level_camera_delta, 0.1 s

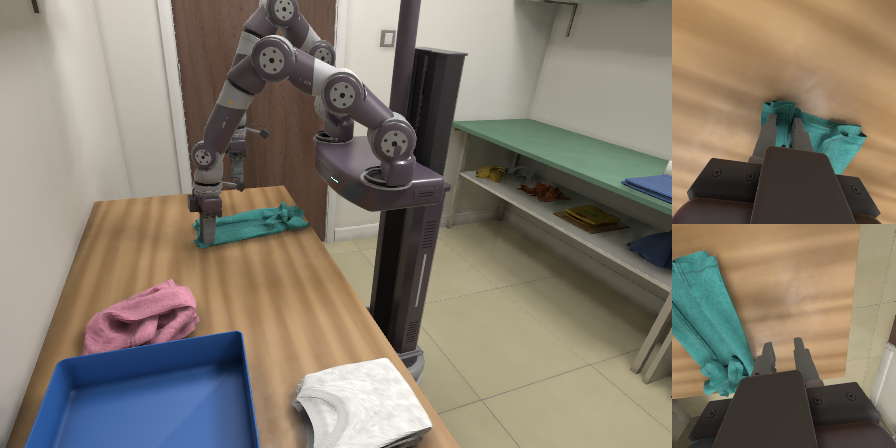R -279 444 1162, 0 100 0, -37 0 93, 29. L -311 527 928, -9 100 -4, -49 -1 87, 23. Base. Camera 1326, 2 45 89, 100 -5 0

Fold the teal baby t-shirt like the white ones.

R500500500 L499500502500500500491
